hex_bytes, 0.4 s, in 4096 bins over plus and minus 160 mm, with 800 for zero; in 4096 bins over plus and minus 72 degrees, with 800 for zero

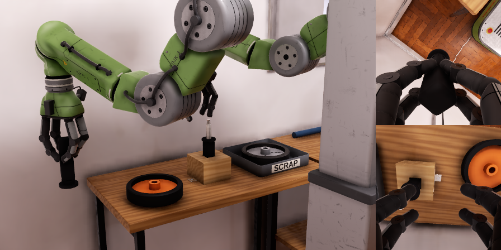R 18 323 1260, 1 100 0, -82 1 -58, 54, tips 19 -35 147, 18 35 147, -18 35 147, -18 -35 147. L -285 339 970, 0 100 0, 93 0 -38, 2, tips 18 9 146, 18 -10 146, -18 -10 146, -18 9 145. Base. Camera 1274, 0 27 96, 100 2 0

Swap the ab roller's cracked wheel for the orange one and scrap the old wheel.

818C2DA0F80080080091A8008008008008008008008008008008008007FC7FE802800800800FFF800800800800800800800800800800800800800800800
